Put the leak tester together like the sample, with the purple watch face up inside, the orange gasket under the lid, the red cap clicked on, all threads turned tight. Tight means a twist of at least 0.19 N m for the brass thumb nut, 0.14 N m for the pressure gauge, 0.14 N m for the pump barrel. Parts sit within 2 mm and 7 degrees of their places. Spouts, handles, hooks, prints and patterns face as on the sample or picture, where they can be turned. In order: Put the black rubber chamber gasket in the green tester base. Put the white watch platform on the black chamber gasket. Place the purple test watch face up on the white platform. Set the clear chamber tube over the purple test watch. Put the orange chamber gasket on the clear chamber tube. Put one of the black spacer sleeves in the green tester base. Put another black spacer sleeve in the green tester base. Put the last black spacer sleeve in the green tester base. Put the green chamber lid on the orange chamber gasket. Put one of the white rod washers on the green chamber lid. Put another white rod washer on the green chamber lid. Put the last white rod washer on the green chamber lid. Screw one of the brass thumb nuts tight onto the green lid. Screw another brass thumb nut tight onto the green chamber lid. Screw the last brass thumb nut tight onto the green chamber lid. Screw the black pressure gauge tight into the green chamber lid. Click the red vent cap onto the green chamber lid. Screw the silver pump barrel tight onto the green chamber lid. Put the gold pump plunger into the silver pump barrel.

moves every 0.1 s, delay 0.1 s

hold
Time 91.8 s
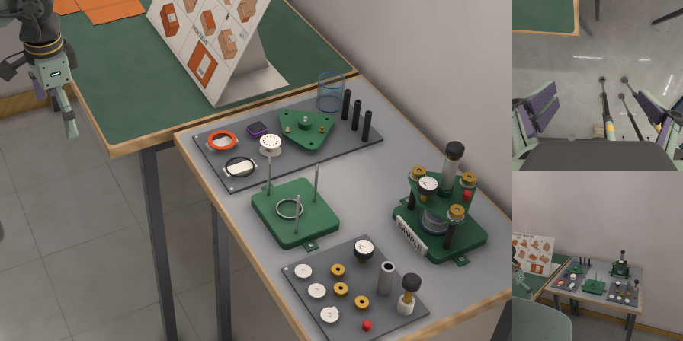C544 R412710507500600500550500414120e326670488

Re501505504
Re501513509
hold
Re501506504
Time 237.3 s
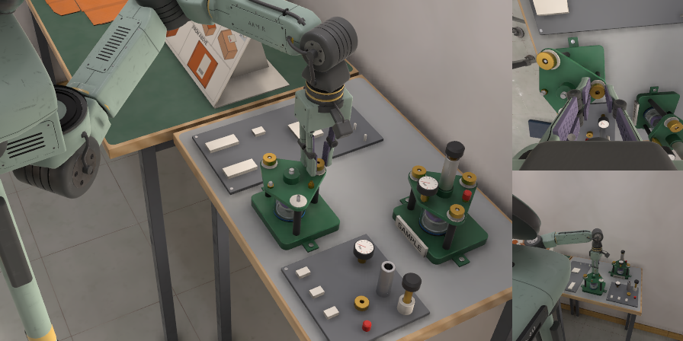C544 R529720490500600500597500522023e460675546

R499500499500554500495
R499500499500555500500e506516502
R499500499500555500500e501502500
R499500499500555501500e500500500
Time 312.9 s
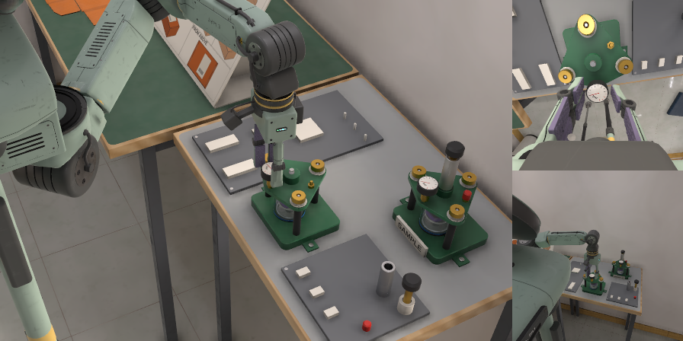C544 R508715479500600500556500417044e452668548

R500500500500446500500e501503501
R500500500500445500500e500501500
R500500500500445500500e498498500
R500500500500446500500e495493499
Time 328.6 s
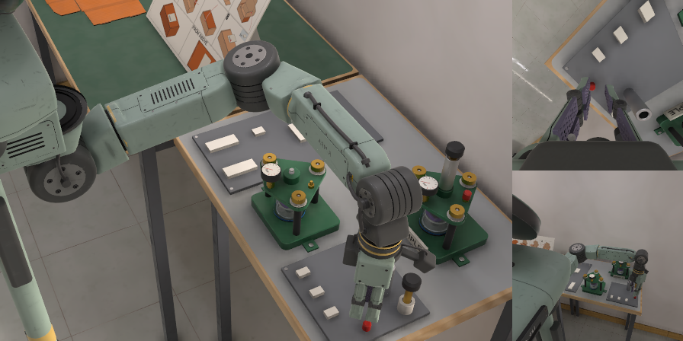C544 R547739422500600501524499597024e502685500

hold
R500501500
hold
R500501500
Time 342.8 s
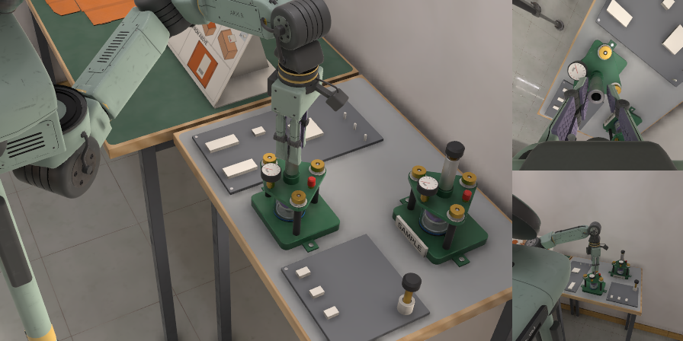C544 R518707484500600500533500594032e458672547

R500500500500447500500
R500500500500445500500e492486497
R500500500499446500500e496493499
R500500500499447500500e498498500
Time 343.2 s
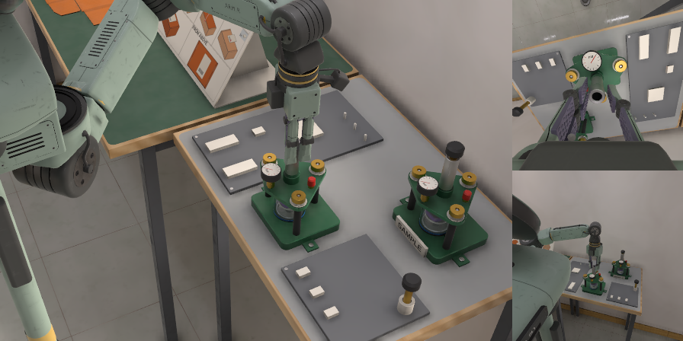C544 R518707484500600500447500585032e454666545

R500499500500446500500e500500500
R500500499500446500500e501501500
R500500500500447500500e501501500
R500500500500447500500e501502501
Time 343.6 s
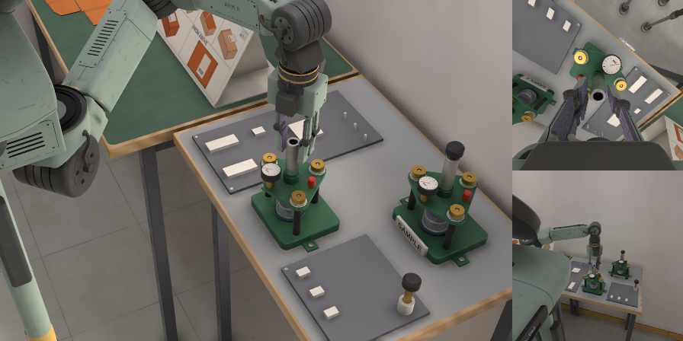C544 R518707484500600500402500520032e454666545

R500500500500447500500e499498499
R500500499500446500500e500500500
R500500500500445500500e499498499
R500500500500446500500e499499500
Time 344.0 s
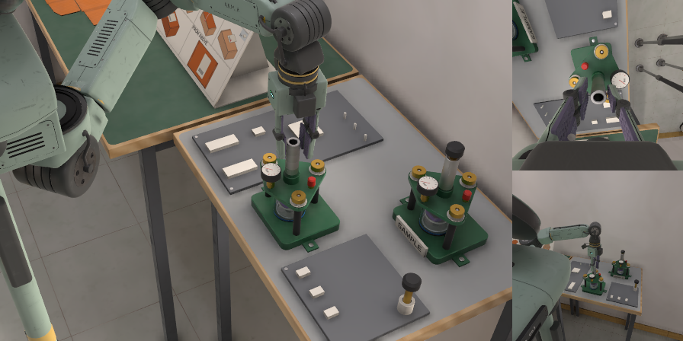C544 R518707484500600500412500452032e454665545

R500500500500447500500e502504501
R500500499499447500500e501502501
R501500500499446500500e500499500
R500500500500447500500e500500500
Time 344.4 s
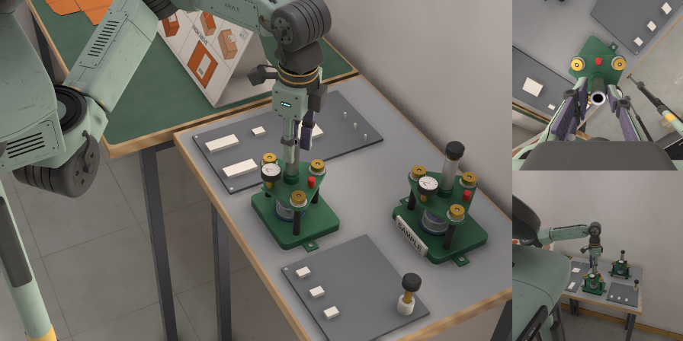C544 R518707484500600500474500403032e454665545

R500500500500446500500e499498499
R500500500500446500500e500500500
R500499500500446500500e502503501
R501500500500446500500e500500500
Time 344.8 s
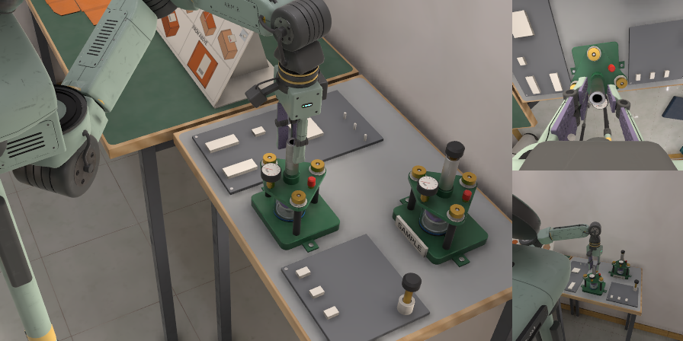C544 R518707484500600500560500420032e455666545

R501500500500445500500e500501500
R500500501500445500500e499499500
R500500501499447500500e499499500
R500500500499447500500
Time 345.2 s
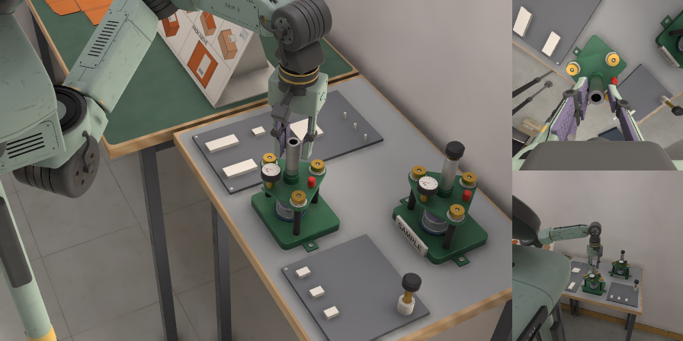C544 R518707484500600500598500479032e454665545

R500500500500451500485e493488496
R499500500500470500500
R500500500500494500500
R500500500500522500500
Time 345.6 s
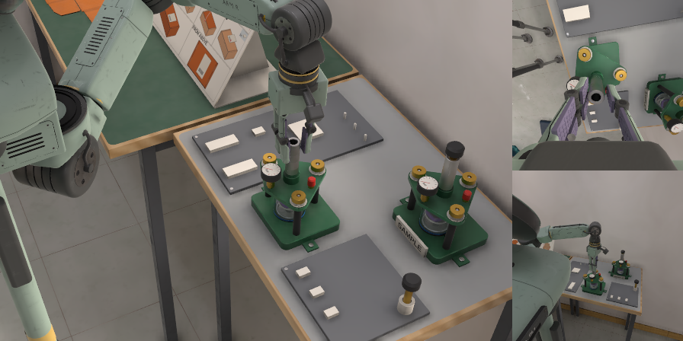C544 R517707484500600500595500532023e452662544

R502500500500544500500
R502500500500553500500
R501500500500556499494
R501500500500555499500e508515503
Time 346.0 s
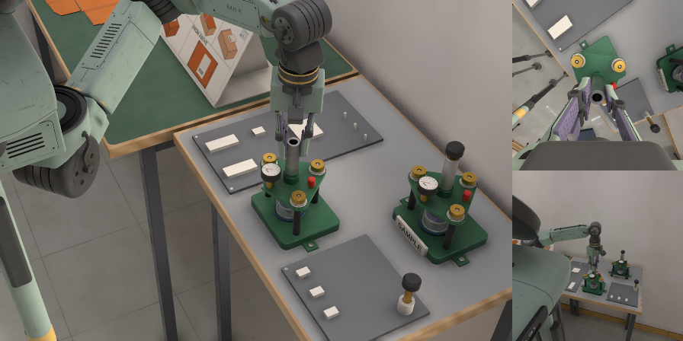C544 R518707484500600500593500463022e459673547

R501500500500556500500e504506501
R501500500500556500500e499499500
R501500500500555500500e500500500
R501500500500556499500e500500500
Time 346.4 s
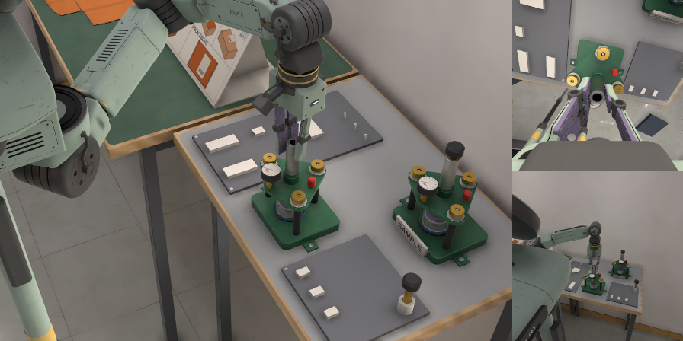C544 R517707484500600500545500411022e459674547

R501500500500555499500e499499500
R501500501500554500500e500501500
R501500501500554500500e499499500
R501500501500556499500e500500500
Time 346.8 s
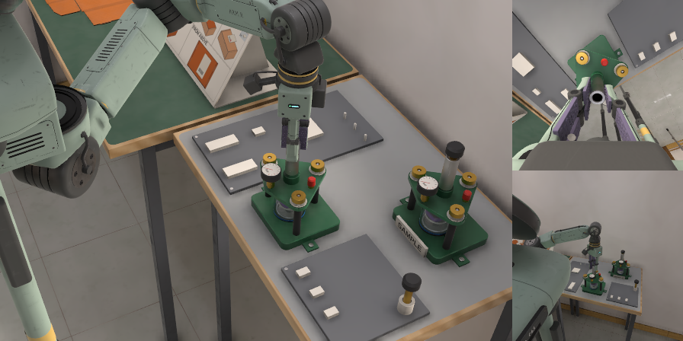C544 R517707484500600500457500410022e459674547

R501500501500554499500e500500500
R501500501500555500500e499499500
R501500501500555500500e501501500
R501500501500555499500e499499500
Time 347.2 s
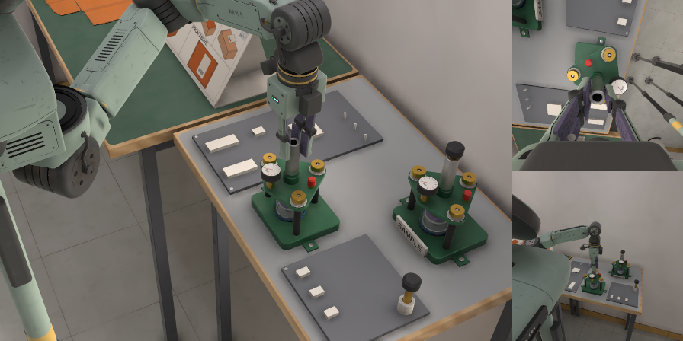C544 R517707484500600500405500469022e459674547

R501500501500555499500e500500500
R501500501500555499500e500500500
R501500501501556499500e499498500
R502500501501556499500e501501500
